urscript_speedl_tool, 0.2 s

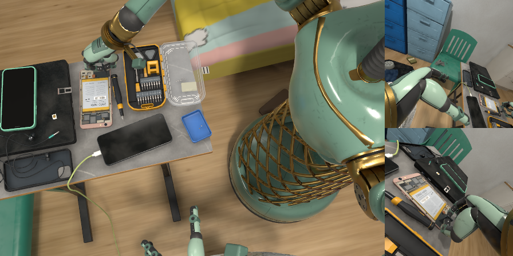R -211 825 407, 0 100 -1, -99 0 -12, 0, tips 15 32 90, 17 43 91, 6 38 53. L -35 641 27, -38 45 81, 78 -32 54, 81, tips 13 10 103, 18 -89 104, 3 -89 105. Camera 853, 0 95 30, 100 0 0

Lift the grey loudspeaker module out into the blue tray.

speedl(in_tool([0.001, -0.001, -0.046, 0.00, 0.00, -0.04]), a=5) # right
rq_move(255) # right
set_thumb([0.000, 0.000, 0.000]) # right
set_index([0.000, 0.000, 0.000]) # right
set_middle([0.000, 0.000, 0.000]) # right
speedl(in_tool([0.000, 0.000, 0.000, 0.00, 0.00, 0.00]), a=5) # left
rq_move(0) # left
set_thumb([0.000, 0.000, 0.000]) # left
set_index([0.000, 0.000, 0.000]) # left
set_middle([0.000, 0.000, 0.000]) # left
